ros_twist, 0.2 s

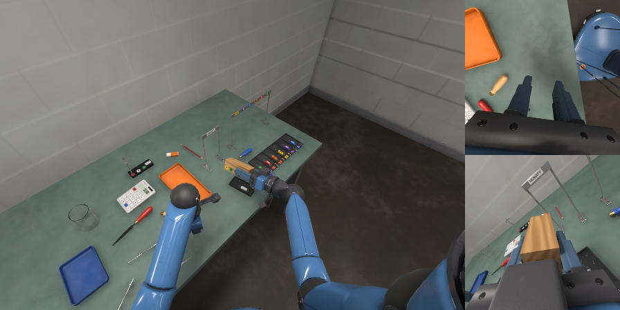R 623 -127 171, 72 67 -18, 53 -70 -48, 46. L 436 75 135, 7 1 -100, -98 -18 -7, 36. Base. Camera 107 -11 874, 65 -9 -76, -14 -99 0

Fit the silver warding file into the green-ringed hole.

right_twist: {linear: {x: 0.025, y: -0.007, z: 0.029}, angular: {x: -0.33, y: -0.59, z: -0.27}}
right_gripper: {position: 0.030}
left_twist: {linear: {x: -0.112, y: 0.111, z: -0.048}, angular: {x: -0.03, y: 0.11, z: 0.26}}
left_gripper: {position: 0.036}
cmd_vel: {linear: {x: 0.000, y: 0.000}, angular: {z: 0.00}}
